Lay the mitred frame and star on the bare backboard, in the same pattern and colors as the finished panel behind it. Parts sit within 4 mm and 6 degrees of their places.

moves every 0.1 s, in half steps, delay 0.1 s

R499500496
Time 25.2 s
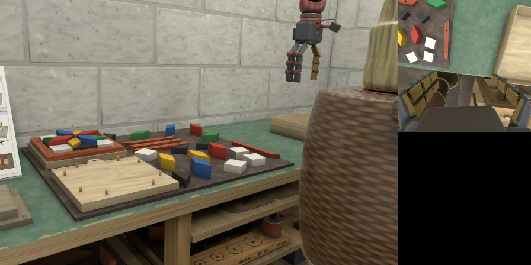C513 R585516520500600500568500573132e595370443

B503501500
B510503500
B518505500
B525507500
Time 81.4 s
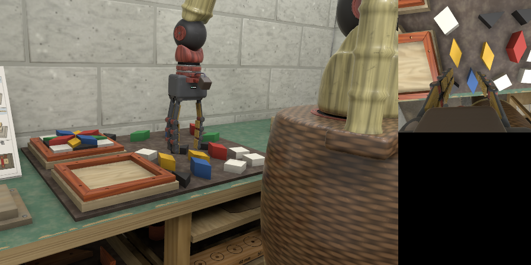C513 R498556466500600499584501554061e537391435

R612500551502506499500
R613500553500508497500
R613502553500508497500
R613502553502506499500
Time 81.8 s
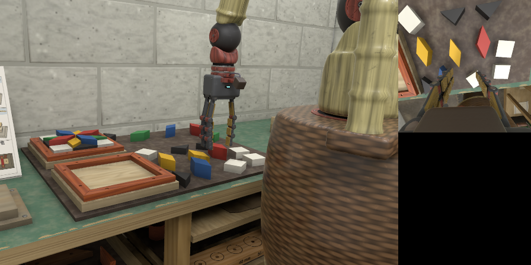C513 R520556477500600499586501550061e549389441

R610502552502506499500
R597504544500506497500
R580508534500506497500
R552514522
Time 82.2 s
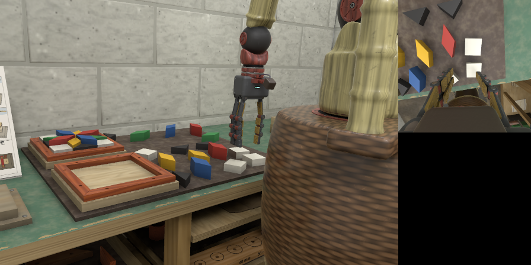C513 R540556486500600498588501547061e560389447

R528520512
R510520503
R503516500
hold
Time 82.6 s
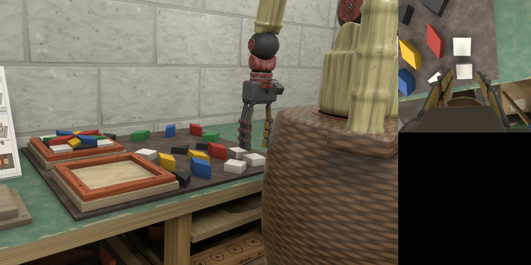C513 R545560489500600499589500546061e563391452

hold
hold
hold
hold
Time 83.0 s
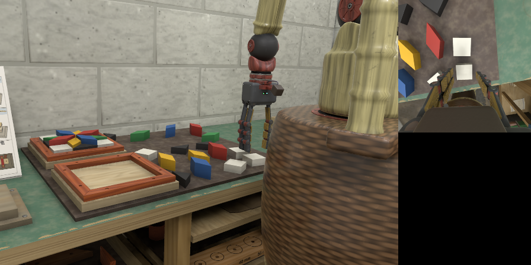C513 R545560489501600499589500546061e562392452

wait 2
R502508496
R502514496
R503522498
R502524499
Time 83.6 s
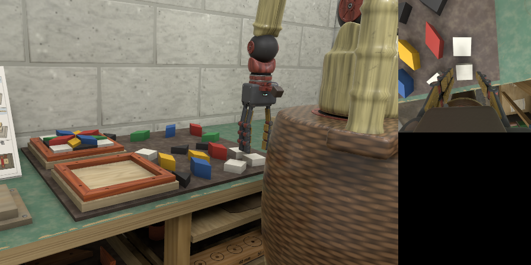C513 R545562489501600499589500546061e562393453

R502524499
R502520499
R503514498
R503508498
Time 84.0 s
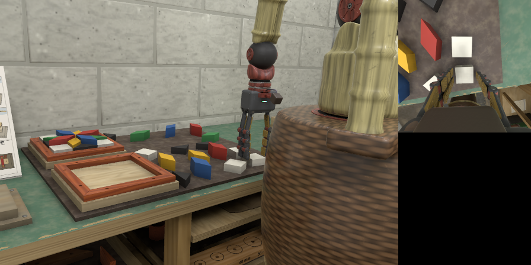C513 R545566489501600499589500546061e560396457

hold
hold
R500500497500500500478
hold
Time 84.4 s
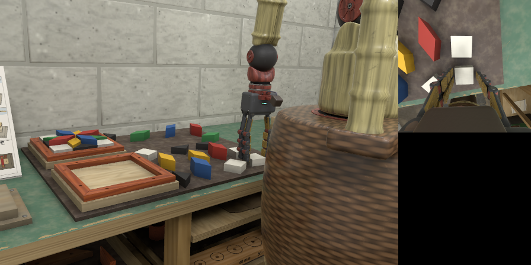C513 R545567489501600499589500546061e560397458

hold
hold
R503500498
hold
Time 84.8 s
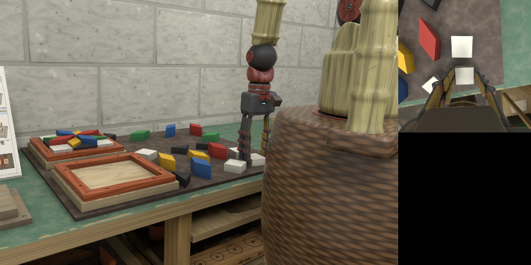C513 R545567489501600499589499546051e560397457

hold
hold
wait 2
R502488499
R502474499
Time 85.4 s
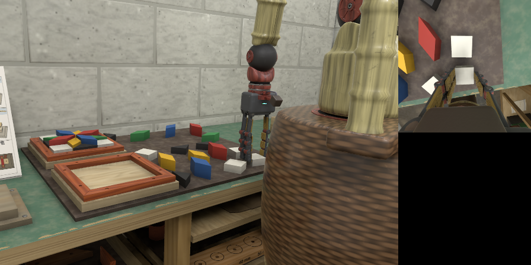C513 R545567489501600499589499546048e560397457

R500454497
R499444496
R489448488
R475462478
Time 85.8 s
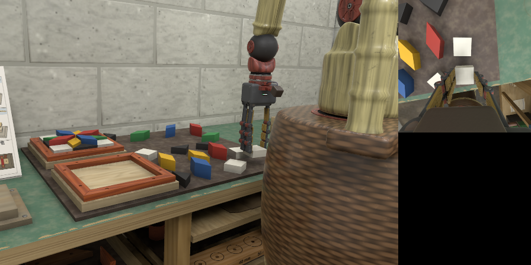C513 R545559488501600499589499546048e562391451

R451480461498496501500
R430492449498494501500
R418500438498494501500
R412500434500494503500
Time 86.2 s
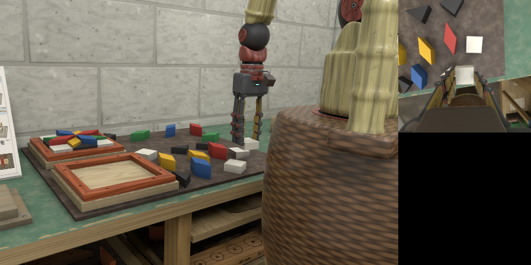C513 R536554482501600499588499548048e559387443

R413500432500494503500
R413500432500494503500
R413502432498494501500
R411502433497494502500
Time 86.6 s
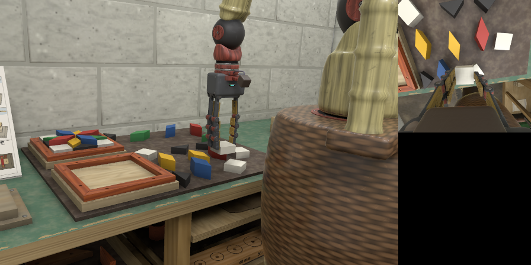C513 R518554469502600500586499551048e549387436

R411502433498494504500
R411500433500494503500
R413500432498494501500
R411500433498494501500
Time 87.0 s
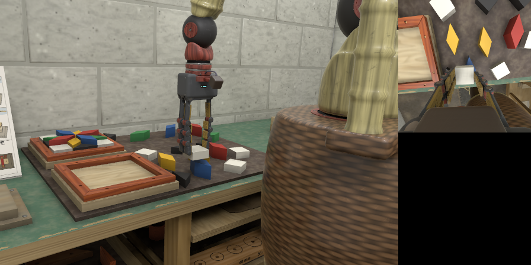C513 R499554455501600500584499555048e539388429

R414500436497494502500
R418500438
R433502449498496501500
R451504461
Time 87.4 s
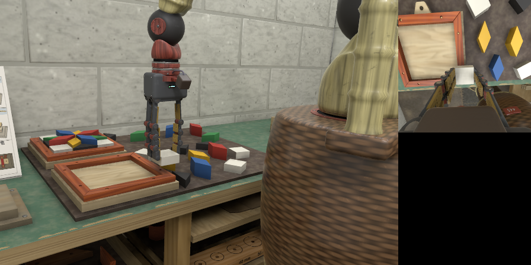C513 R481554443502600500582499558048e530390422

R472508478500498503500
R490514490
R500514497
R503510500
